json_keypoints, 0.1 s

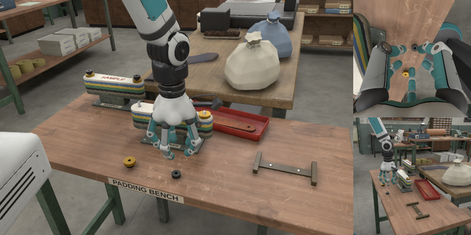R 424 -252 895, 0 0 -100, -65 76 0, 52, tips 0 -34 147, 32 -11 146, 19 28 146, -20 27 146, -33 -10 147. Base. Camera -136 -369 1333, 83 17 -53, 16 -99 -6
{"arm": {"points": [424.3, -251.3, 1015.2, 447.4, -278.8, 895.2, 401.0, -224.2, 895.1], "thumb": [0.0, -33.9, 146.9], "index": [31.6, -10.8, 146.2], "middle": [19.5, 27.5, 146.1], "ring": [-20.2, 27.1, 146.2], "little": [-32.7, -10.5, 147.0]}, "base": [0.0, 0.0, 0.000]}

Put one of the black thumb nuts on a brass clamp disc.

{"arm": {"points": [417.0, -247.4, 988.8, 440.2, -275.2, 868.9, 393.7, -220.4, 868.8], "index": [30.9, -10.4, 146.1], "middle": [20.1, 27.7, 145.8], "ring": [-20.3, 27.2, 146.1], "little": [-32.6, -10.3, 147.0]}, "base": [0.1, 0.0, 0.000]}
